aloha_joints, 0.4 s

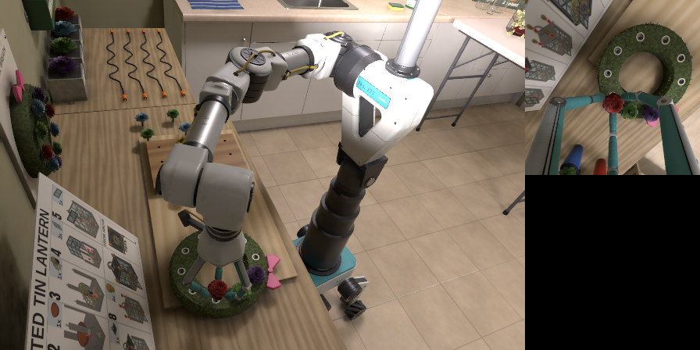R joints 102 -12 -100 41 -76 89 52, 602 209 95, 0 0 -100, -100 1 0, 36, tips 0 -23 199, 21 13 199, -22 14 200. Torso joints 315. Camera 790 522 772, -45 -57 -68, -85 50 14
[1.776, -0.209, -1.748, 0.709, -1.326, 1.545, 0.913, 0.21, 0.000, -0.023, 0.199, 0.021, 0.013, 0.199, -0.022, 0.014, 0.200, 0.315]

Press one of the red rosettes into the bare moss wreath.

[1.748, -0.205, -1.761, 0.721, -1.339, 1.517, 0.920, 0.12, 0.000, -0.012, 0.196, 0.003, 0.004, 0.193, -0.004, 0.004, 0.194, 0.315]
